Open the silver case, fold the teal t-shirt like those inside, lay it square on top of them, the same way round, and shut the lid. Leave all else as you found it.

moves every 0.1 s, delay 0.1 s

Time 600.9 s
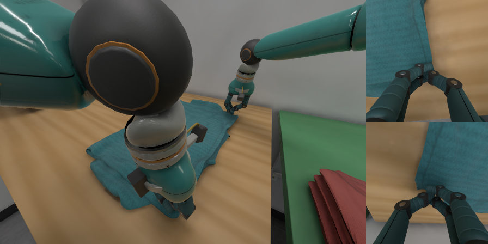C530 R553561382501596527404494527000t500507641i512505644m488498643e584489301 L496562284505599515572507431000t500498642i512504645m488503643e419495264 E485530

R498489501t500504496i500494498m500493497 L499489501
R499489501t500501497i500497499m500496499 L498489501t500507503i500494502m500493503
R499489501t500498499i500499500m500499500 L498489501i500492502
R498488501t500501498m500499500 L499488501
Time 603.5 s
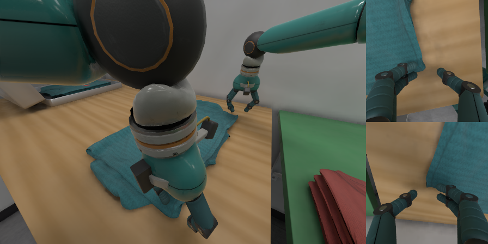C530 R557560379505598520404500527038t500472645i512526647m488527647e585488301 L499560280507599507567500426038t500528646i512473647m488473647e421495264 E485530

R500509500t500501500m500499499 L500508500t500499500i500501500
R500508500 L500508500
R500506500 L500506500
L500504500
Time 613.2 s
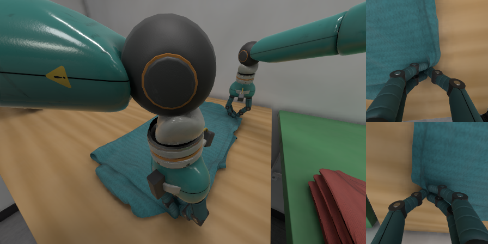C530 R555565379505599516406499533000t500496645i512509645m488501645e579492302 L500566282504600506575501434000t500506645i512495646m488494646e425497265 E485530

R501504500t500528481m500480488 Lt500470480
Rm500482489 L500502500
hold
hold
R501499500 L500497500
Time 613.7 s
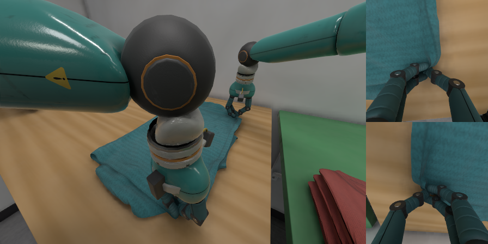C530 R555565379505598516406499533000t500497644i512509645m488499644e579492302 L500566282504600506575501434000t500505645i512495646m488495646e424497265 E485530

R500494501 L499493501
R498490502 L498489502
R497488501 L498488501
R498489500 L498489501
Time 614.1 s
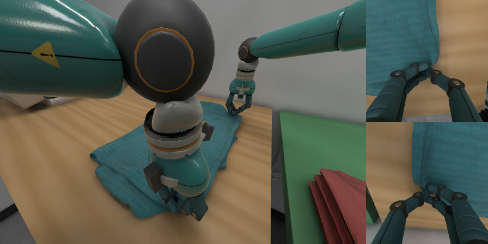C530 R555561379505598517406500533000t500497644i512509645m488499644e580490302 L499561282504600506575501434000t500505645i512495646m488495646e423495265 E485530

R498490501 L498489501
R498490502 L498489501
R498489501 L498489501
R499489501 L498489501
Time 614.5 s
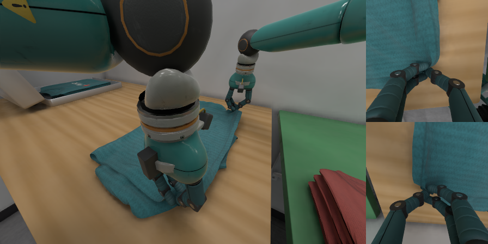C530 R554556380505598517406500533000t500497644i512509645m488499644e580487302 L498557283504600506575501434000t500505645i512495646m488495646e422492266 E485530

R499490501 L498490501
L499494501
R499499500
hold
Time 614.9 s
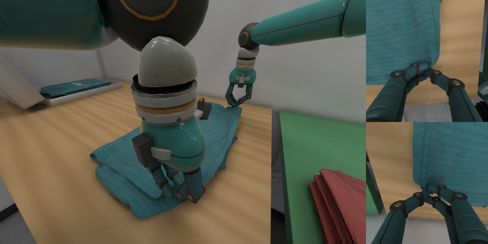C530 R553554380506598516406500533000t500497644i512509645m488499644e580486303 L498554283504600506575501434000t500505645i512495646m488495646e422490266 E485530

hold
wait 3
R500502499 L500501499
hold
hold
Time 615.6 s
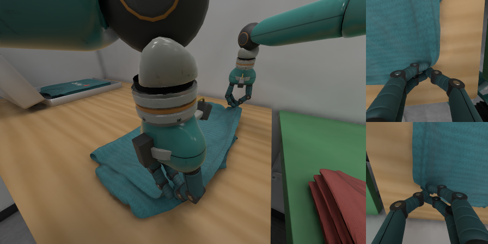C530 R553554380506598516406500533000t500497644i512509645m488499644e580486303 L498554283504600506575501434000t500505645i512495646m488495646e422490266 E485530

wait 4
R500500500 L500500500
R498496502501501500500 L499496501501500499500
R497492503502502500500 L497492502502500498500
R495489504503503500500 L495489504502500498500
R495488504503503500500 L494488504502500497500
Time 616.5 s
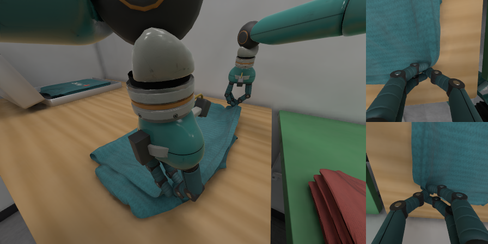C530 R552551381506598519407499536000t500497644i512509645m488499644e580485303 L496551284506600508575501434000t500505645i512495646m488495646e419489266 E485530

R494486505504503500500 L494486505503500497500
R494485506504503499500 L494485504503500497500
R494485506504504499500 L494484505503500497500
R493485506504504500500 L493484505503500496500
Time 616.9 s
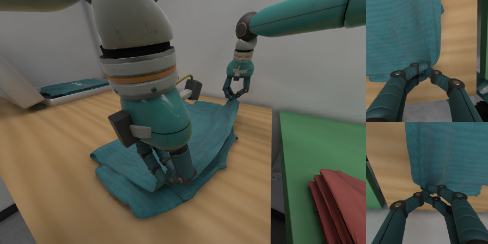C530 R550545383507597523408498539000t500497644i512509645m488499644e579482303 L494545286510599512575501434000t500505645i512495646m488495646e414486264 E485530

R494486505504503500500 L493485504504500496500
R494486505504503500500 L494487504503500497500
R495488504503503500500 L496489504502500498500
R496491504502502500500 L496491503502500498500
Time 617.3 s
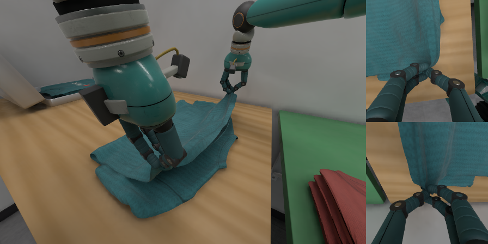C530 R547539386509595528410495544000t500497644i512509645m488499644e578480304 L492539288514598517575500434000t500505645i512495646m488495646e410483262 E485530

R498495502 L498494502
L499498501
hold
hold
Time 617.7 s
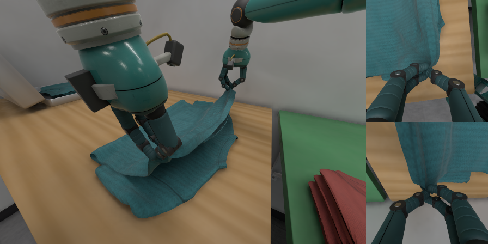C530 R546537386509595529411495545000t500497644i512509645m488499644e578479304 L491537288516597518575500434000t500505645i512495646m488495646e408483261 E485530

hold
B502502500
B505505500
B509509500
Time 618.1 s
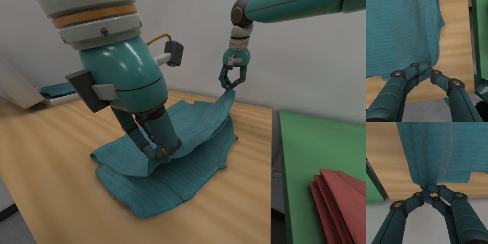C530 R546537386509595530411494545000t500497644i512509645m488499644e577479304 L491537288516597518575500434000t500505645i512495646m488495646e408483262 E485530

B512513500
B516516500
B519519500
B522523500
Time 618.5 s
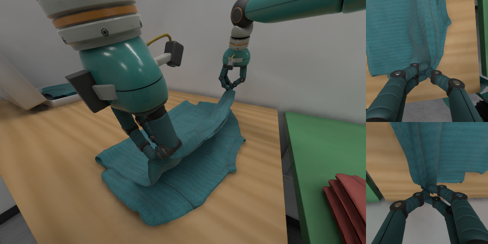C530 R546537386509595530411495545000t500497644i512509645m488499644e578479304 L491537288516597518575500434000t500505645i512495646m488495646e408483261 E485530

B525526500
B528528500
B530530500
B532533500
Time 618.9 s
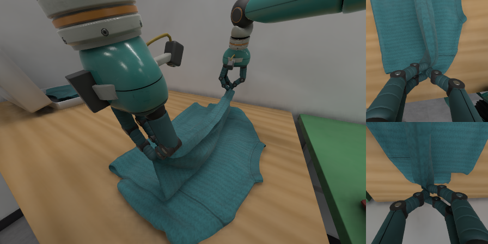C530 R546537386509595529411495545000t500497644i512509645m488499644e576479305 L491537288516597518575500434000t500505645i512495646m488495646e406483263 E485530

B534535500
B536536500
B537537500
B538539500
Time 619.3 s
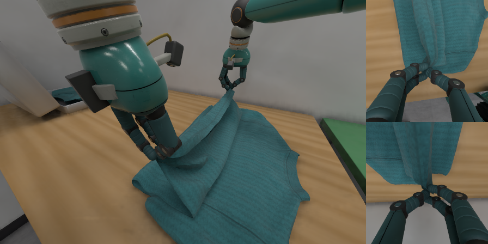C530 R546537386509595529411495545000t500497644i512509645m488499644e578479304 L491537288516597518575500434000t500505645i512495646m488495646e408483261 E485530

B538539500
B538539500
B538539500
B538539500
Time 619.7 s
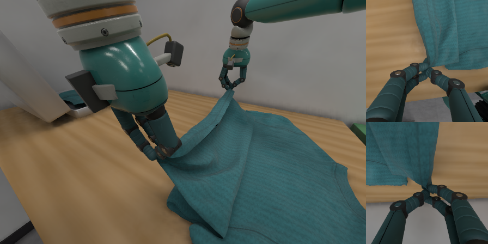C530 R546537386509595529411495545000t500497644i512509645m488499644e578479304 L491537288516597518575500434000t500505645i512495646m488495646e408483261 E485530

B537538500
B536537500
R500500500 B535535500
B533533500
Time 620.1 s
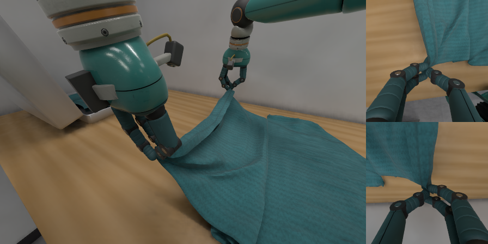C530 R547537386509595529411495545000t500497644i512509645m488499644e578479304 L491537288516597518575500434000t500505645i512495646m488495646e409483261 E485530

B531531500
B529529500
B526526500
B523524500
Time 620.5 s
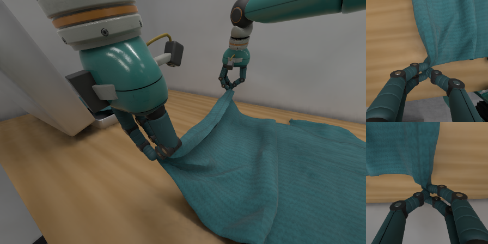C530 R546537386509595529411495545000t500497644i512509645m488499644e578479304 L491537288516597518575500434000t500505645i512495646m488495646e409483261 E485530

B519520500
B516517500
B513514500
B510510500
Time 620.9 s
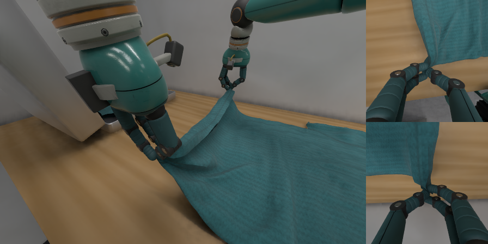C530 R546537386509595529411495545000t500497644i512509645m488499644e577479304 L491537288516597518575500434000t500505645i512495646m488495646e408483262 E485530

B506506500
hold
hold
hold
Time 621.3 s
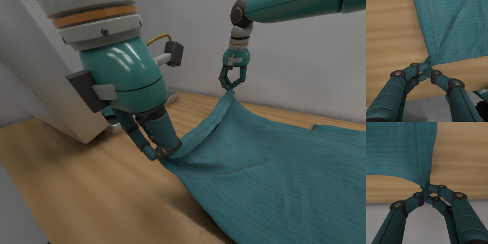C530 R546537386509595529411495545000t500497644i512509645m488499644e578479304 L491537288516597518575500434000t500505645i512495646m488495646e408483261 E485530

hold
hold
hold
hold
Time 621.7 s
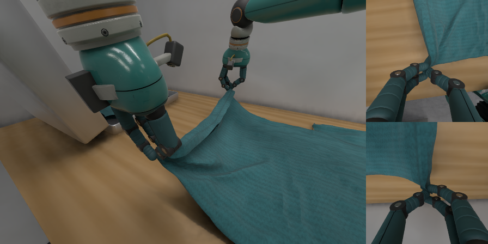C530 R546537386509595529411495545000t500497644i512509645m488499644e578479304 L491537288516597518575500434000t500505645i512495646m488495646e408483261 E485530

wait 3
E497501
E481503
E452508
E421513
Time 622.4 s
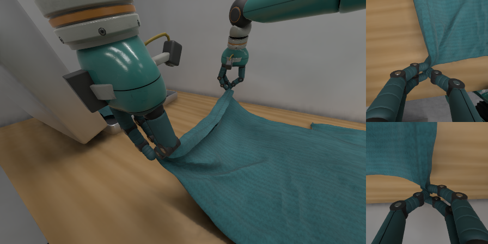C531 R540537388508595530409495541000t500497644i512509645m488499644e575479307 L488537288515597519577500437000t500505645i512495646m488495646e407483258 E483530

E401516
E401516
E423512
hold
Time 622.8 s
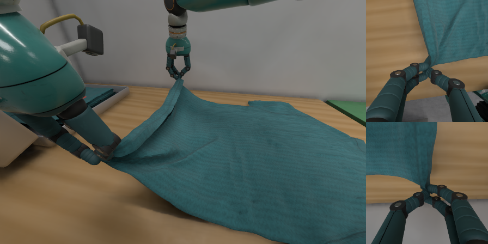C534 R476536391496595530400495503000t500497644i512509645m488499644e539478330 L467536279507597523596500471000t500505645i512495646m488495646e403481220 E460534

hold
hold
hold
hold
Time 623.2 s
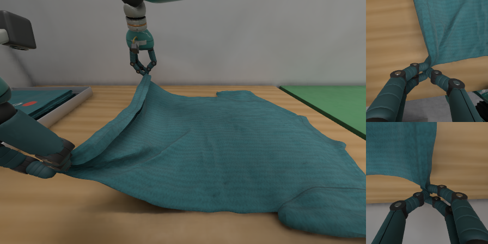C535 R459536388493595530400495493000t500497644i512509645m488499644e528477333 L462536275504597524598500482000t500505645i512495646m488495646e405481210 E454535

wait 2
R497503500501500500500 L497504500500500499500
R494507501503500499500 L494508500
R492511501504500499500 L492511500499500498500
R492513501504500499500 L491513499498500497500
